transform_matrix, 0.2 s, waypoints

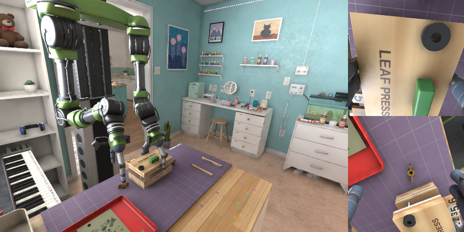R 427 -244 977, 0 0 -100, -89 46 0, 123, tips 0 -71 145, 12 69 147, -12 70 147. L 458 -73 935, -2 -3 -100, 99 -12 -2, 104, tips 0 62 146, 12 -59 147, -12 -59 147. Base. Camera 903 -597 1370, -52 80 -30, 83 56 4
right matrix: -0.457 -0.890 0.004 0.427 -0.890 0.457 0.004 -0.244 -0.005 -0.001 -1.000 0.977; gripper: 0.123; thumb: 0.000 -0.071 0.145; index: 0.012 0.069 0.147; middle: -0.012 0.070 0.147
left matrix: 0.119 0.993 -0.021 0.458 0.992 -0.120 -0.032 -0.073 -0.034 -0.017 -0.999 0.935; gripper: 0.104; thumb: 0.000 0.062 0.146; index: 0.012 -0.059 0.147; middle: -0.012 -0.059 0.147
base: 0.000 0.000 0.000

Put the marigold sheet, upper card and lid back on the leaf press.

right matrix: -0.448 -0.894 0.004 0.426 -0.894 0.448 0.003 -0.244 -0.005 -0.002 -1.000 0.977; gripper: 0.124; index: 0.012 0.070 0.146; middle: -0.012 0.069 0.147
left matrix: 0.107 0.994 -0.023 0.457 0.994 -0.107 -0.033 -0.073 -0.035 -0.019 -0.999 0.930; gripper: 0.089; thumb: 0.000 0.032 0.147; index: 0.012 -0.032 0.148; middle: -0.012 -0.032 0.147
base: -0.001 0.001 0.000
